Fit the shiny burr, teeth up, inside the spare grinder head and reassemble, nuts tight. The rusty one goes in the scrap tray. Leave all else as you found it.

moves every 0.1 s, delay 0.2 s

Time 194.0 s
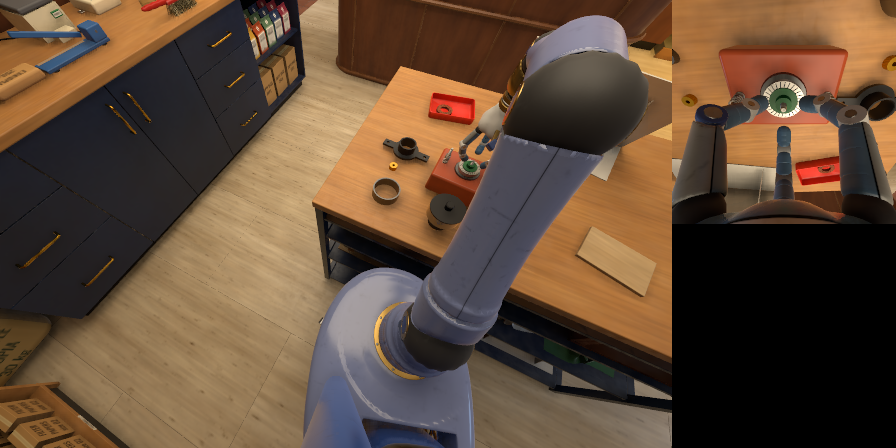C562 R593623365500600500451500587041t500471647i524514647m476514646e551539298 E508562

R538495465500483500500
R543503460500480500500
R545511459500479500500
R545518460500479500500
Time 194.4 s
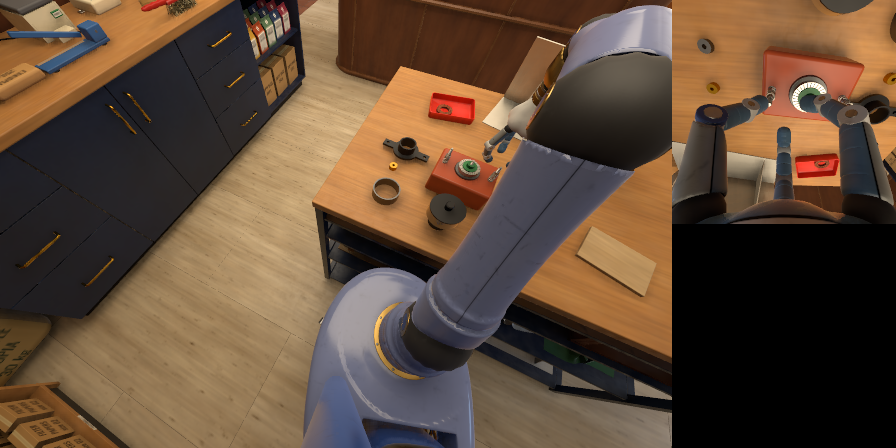C562 R606616353500600501434500575041t500472647i524514647m475514646e556537290 E508562

R541527463499479499500
R536535467499479499500
R527544475500480499500
R518548483500482499500
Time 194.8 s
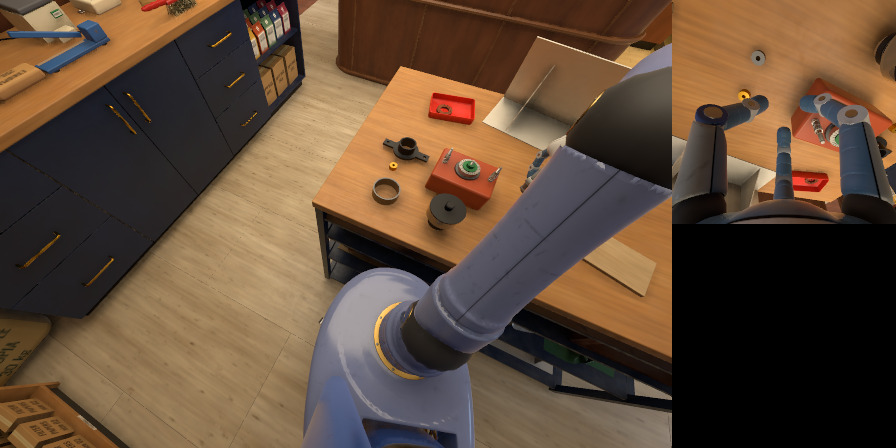C562 R624625336500600500414500551041t500472647i524514647m475514646e565538289 E508562

R510543491500486499500
R504532497500491499500
R501518499
R499507500
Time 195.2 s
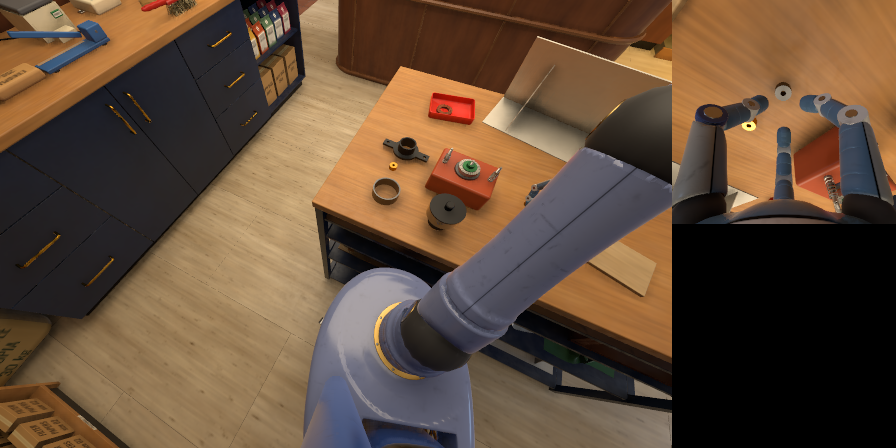C562 R631644330499600500405500530041t500472647i524514647m475514646e572542291 E508562

hold
hold
R500506501
R500513501
